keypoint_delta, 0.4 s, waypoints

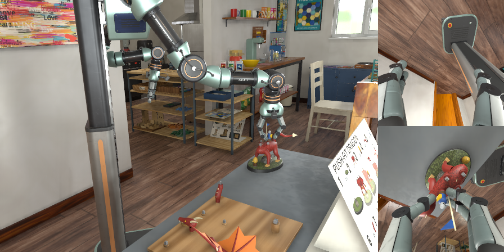R 317 409 1175, 3 99 11, -100 2 7, 19, tips 0 -19 145, 12 18 146, -12 17 146. L -214 317 1578, -22 97 -6, 8 -5 -100, 126, tips 0 75 145, 12 -74 147, -12 -74 147. Base. Camera 1323, -1 29 96, 100 3 0

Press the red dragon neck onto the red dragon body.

R499495500507501499491501500t500496500i500504500m500506500 L500500500i500500500m500500500 B500500500
